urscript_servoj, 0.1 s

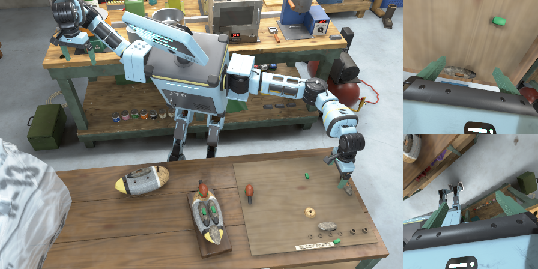R joints 36 130 29 98 -40 114 -153, 308 -392 444, 0 0 -100, 0 -100 0, 110. L joints 112 95 -85 72 91 -90 -93, 334 735 73, 0 -1 -100, -93 -36 1, 110. Torso joints 398. Base. Camera 1264 416 1221, -65 -19 -74, -27 96 -1
servoj([0.6275, 2.2665, 0.5102, 1.7065, -0.7018, 1.9934, -2.6716]) # right
rq_move(0) # right
servoj([1.9603, 1.6627, -1.4901, 1.2490, 1.5883, -1.5715, -1.6162]) # left
rq_move(1) # left
set_torso([0.398])
set_base([0.000, 0.000, 0.0000])

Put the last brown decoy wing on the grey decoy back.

servoj([1.9312, 1.5720, -1.4821, 0.9841, 1.5842, -1.5492, -1.8057]) # left
